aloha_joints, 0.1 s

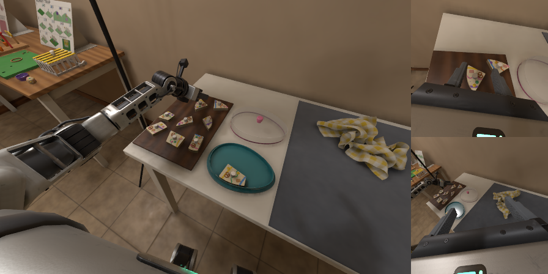R joints -15 60 72 119 -70 90 -15, 325 -406 385, 75 49 -44, 54 -84 0, 110. L joints 44 33 -40 75 -131 45 1, 663 214 82, 73 -30 -61, -38 -93 1, 56. Torso joints 406. Base. Head 17 49. Camera 114 22 475, 62 19 -76, 29 -96 0
[0.772, 0.578, -0.697, 1.316, -2.294, 0.779, 0.014, 0.51, -0.254, 1.045, 1.264, 2.085, -1.217, 1.575, -0.265, 1.00, 0.406, 0.000, 0.000, 0.000, 0.294, 0.860]

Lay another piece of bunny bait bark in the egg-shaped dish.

[0.762, 0.557, -0.700, 1.279, -2.337, 0.749, 0.035, 0.51, -0.254, 1.044, 1.265, 2.085, -1.216, 1.575, -0.266, 1.00, 0.406, 0.000, 0.000, 0.000, 0.293, 0.860]
